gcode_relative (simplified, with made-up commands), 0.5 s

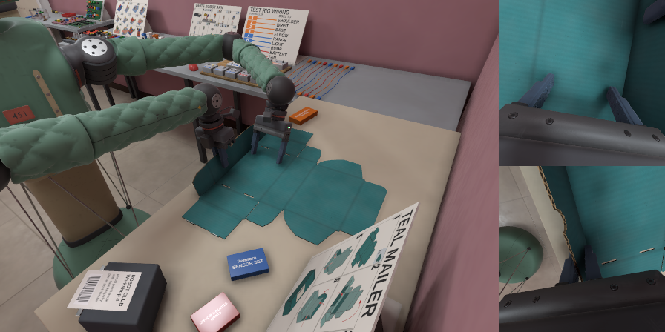R 604 335 37, 12 2 -99, 98 16 12, 11. L 666 470 18, 7 -42 -91, -99 -16 0, 88. Base. Camera 1189 -94 586, -57 53 -62, 71 70 -6

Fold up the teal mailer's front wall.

T1 G91 G1 X11.4 Y2.2 Z-0.1 A-0.8 B5.2 C2.4 S12.5
T2 G91 G1 X-0.5 Y-0.5 Z-3.5 A-0.1 B0.0 C-0.1 S91.1
